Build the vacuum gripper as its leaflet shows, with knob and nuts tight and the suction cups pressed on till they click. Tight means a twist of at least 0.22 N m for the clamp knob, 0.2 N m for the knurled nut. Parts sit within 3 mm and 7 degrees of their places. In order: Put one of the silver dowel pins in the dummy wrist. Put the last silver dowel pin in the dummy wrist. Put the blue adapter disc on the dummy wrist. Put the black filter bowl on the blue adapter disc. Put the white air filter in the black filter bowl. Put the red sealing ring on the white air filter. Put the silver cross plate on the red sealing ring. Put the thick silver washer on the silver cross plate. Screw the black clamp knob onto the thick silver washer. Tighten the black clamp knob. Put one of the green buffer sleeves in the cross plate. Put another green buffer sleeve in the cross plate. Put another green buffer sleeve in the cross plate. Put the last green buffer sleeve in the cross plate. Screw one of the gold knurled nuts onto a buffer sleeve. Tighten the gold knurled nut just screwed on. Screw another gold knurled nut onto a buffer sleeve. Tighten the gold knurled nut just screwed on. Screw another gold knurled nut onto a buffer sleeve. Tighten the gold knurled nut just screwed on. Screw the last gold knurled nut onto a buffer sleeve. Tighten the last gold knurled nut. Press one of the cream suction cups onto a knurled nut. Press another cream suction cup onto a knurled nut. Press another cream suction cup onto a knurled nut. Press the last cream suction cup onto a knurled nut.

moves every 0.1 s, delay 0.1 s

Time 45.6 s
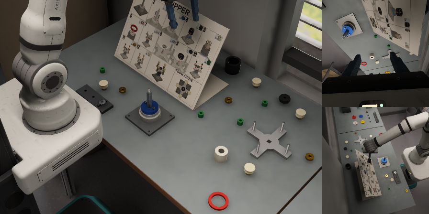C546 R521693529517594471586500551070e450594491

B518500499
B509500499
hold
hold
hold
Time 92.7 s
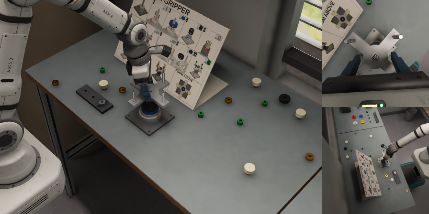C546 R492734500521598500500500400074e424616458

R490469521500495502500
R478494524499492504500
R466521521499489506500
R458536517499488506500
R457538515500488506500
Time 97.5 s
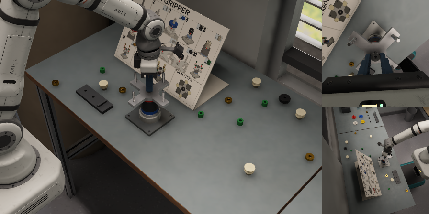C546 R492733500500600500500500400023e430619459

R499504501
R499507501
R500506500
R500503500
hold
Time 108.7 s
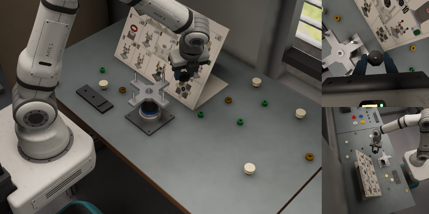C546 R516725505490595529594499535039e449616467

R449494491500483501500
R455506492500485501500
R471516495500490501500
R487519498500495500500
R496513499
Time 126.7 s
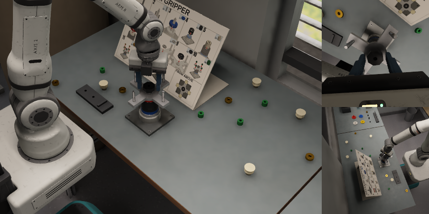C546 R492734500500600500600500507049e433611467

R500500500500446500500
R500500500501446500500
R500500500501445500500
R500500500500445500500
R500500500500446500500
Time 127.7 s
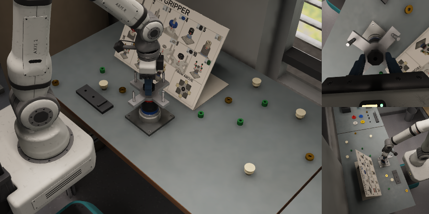C546 R492734500500600500503500600049e433611467

R500500500
hold
hold
hold
hold
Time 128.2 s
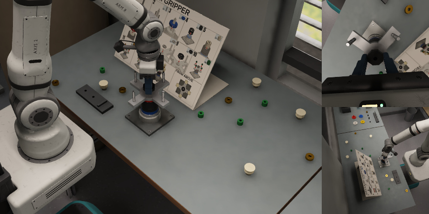C546 R492734500500600500503500600038e433611467

R500500500500504500500
R500500500499522500500
R500500500499542500500
R500500500499552500500
R500500500499554500500
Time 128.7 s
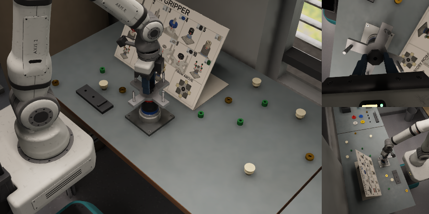C546 R492734500500600500550499586038e433611467

R500500500499555500500
R500500500499555500500
R500500500499554501500
R500500500499554501500
R500500500499555500500
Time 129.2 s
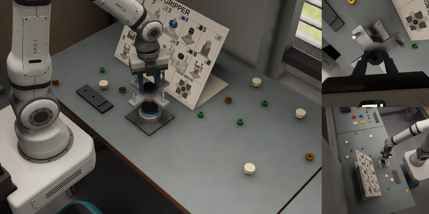C546 R492734500501600500600499506038e433611467

R500500500499555500500
R500500500500555500500
R500500500500554500500
R500500500500554500500
R500500500499555500500
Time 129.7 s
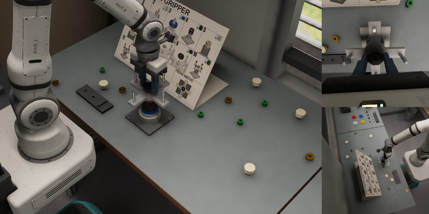C546 R491734500500600500568500427038e433611467

R501500500499555500500
R501500500499554500500
R501500500499554500500
R501500500499555500500
R501500500499555500500
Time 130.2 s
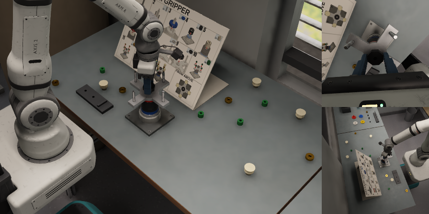C546 R491734500500600501477501403038e433611467

R501500499498554500500
R500500499498554500500
R500500499499554500500
R500500499499555501500
R500500499499555501500
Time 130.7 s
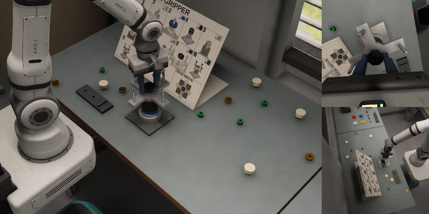C546 R492734500501600500403501475038e433611467

R500500499499554501500
R500500499499554500500
R500500499499555500500
R500500499499551500500
R500500499500533500500
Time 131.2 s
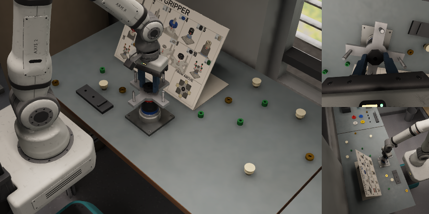C546 R492734500500600500419500559038e433611468

hold
hold
hold
R500500500500500500510
hold
hold
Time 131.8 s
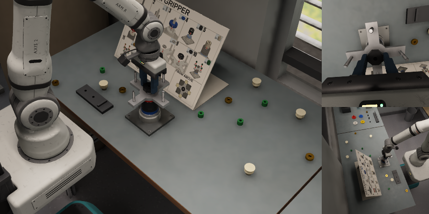C546 R492734500500600500432500574040e433611468

hold
R500500500500488500500
R500500499500467500500
R500499500500451500500
R500499500500446500500
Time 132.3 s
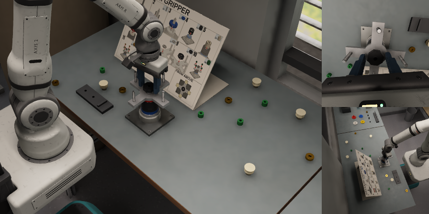C546 R492734500500600500409500541048e433611468

R500500500501446500500
R500500500501446501500
R500500500500445501500
R500500500500445500500
R500500500501446500500
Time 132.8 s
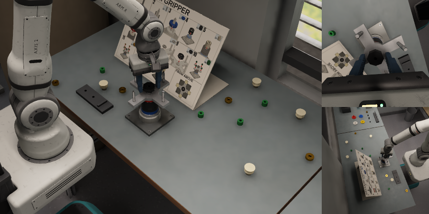C546 R492734500500600500415500447048e433611468

R500499500501446500500
R500500500500445500500
R500500500500445500500
R500500500500446501500
R500500500501446501500
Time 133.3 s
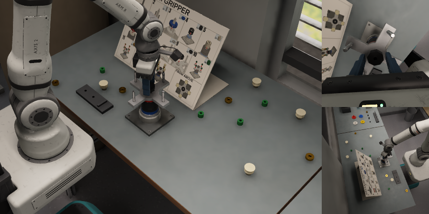C546 R492734500500600500497500400048e433611468

R500500500501446500500
R500500500501445500500
R500499499500445500500
R500500500500446500500
R500500500500446500500
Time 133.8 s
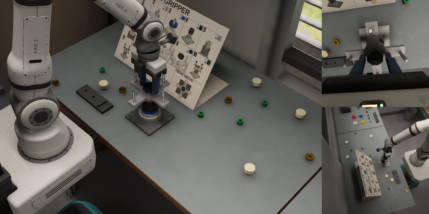C546 R492734500500600500581500442048e433611468

R500500500500446500500
R500500500501445500500
R500500500501445500500
R500500500500446500500
R500499500500446500500
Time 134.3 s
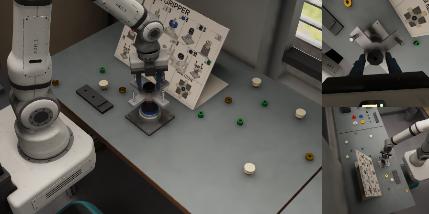C546 R492734500500600500597500526048e433611468

R500500500500446500500
R500500500501445500500
R500500500501445501500
R500499500500446501500
R500500500500458500500
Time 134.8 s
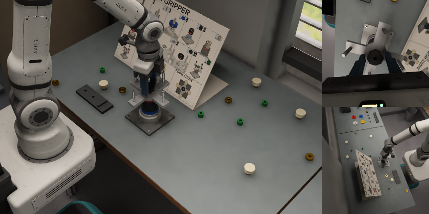C546 R492734500500600500523500597048e433611468

R500500500500478500500
hold
hold
R500500500501500500476
hold
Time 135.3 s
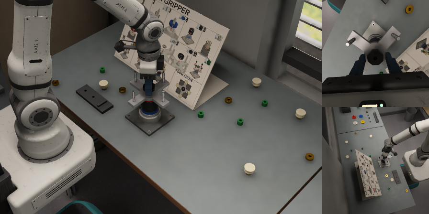C546 R492734500500600500503500600048e433611468

hold
hold
hold
hold
R500500500499512500500
R500500500499533500500
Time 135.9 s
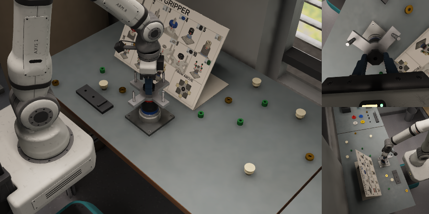C546 R492734500500600500509500600039e433611468

R500500500499549500500
R500500500499554500500
R500500500499554500500
R500500500498554500500
R500500500498554500500
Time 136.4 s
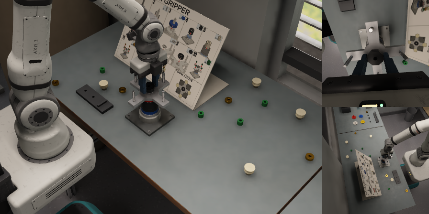C546 R492734500500600501580499560039e433611467

R500500500499555500500
R500500500499555501500
R500500500499555501500
R500500500499554501500
R500500500500554500500
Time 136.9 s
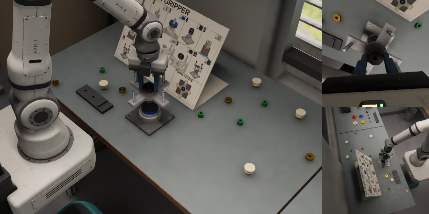C546 R491734500500600500594500467039e433611468

R501500500500555500500
R501500500500555500500
R501500500499555500500
R501500500499554500500
R501500500499554500500
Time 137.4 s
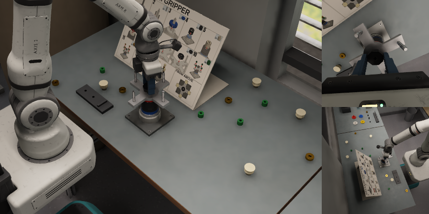C546 R491734500500600500516500401039e433611468

R501500500499555500500
R501500500499555500500
R501500499499554500500
R501500499498554500500
R501500499498555500500
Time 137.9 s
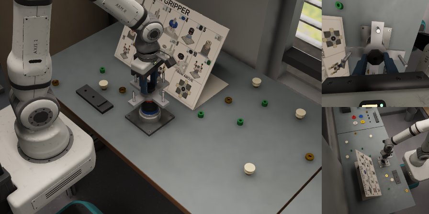C546 R491734500500600501434501425039e433611467

R501500499498555500500
R501500499499554500500
R500500499499554500500
R500500499499555501500
R500500499499555501500
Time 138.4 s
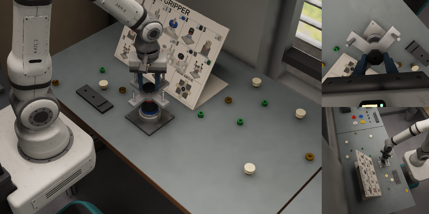C546 R492734500501600501401501513039e433611467

R500500499499554501500
R500500499499543501500
R500500499499522501500
hold
R500499499500500500500
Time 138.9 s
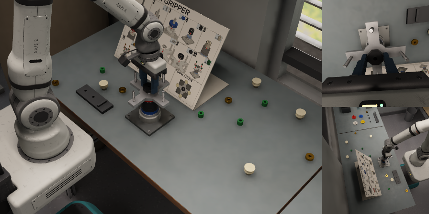C546 R492734500500600500432500573039e433611468

hold
hold
R500499499500500500510
hold
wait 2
R500500500500488500500
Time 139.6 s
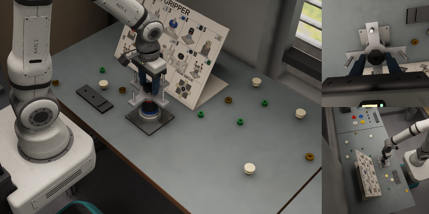C546 R492734500500600500432500574049e433611468

R500500500500467500500
R500500500501451500500
R500500500501446500500
R500500500500446500500
R500500500500446500500
